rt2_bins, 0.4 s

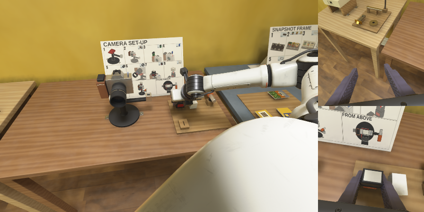R 466 -528 35, 46 -34 -82, -58 -81 0, 43. L 551 330 193, 67 0 -74, 0 -100 0, 69. Base. Head -44 44. Camera 129 -57 556, 52 -50 -69, -70 -72 0

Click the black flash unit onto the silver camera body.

0 127 130 151 128 128 128 188 128 128 128 128 128 128 118 128 128 128 128 128
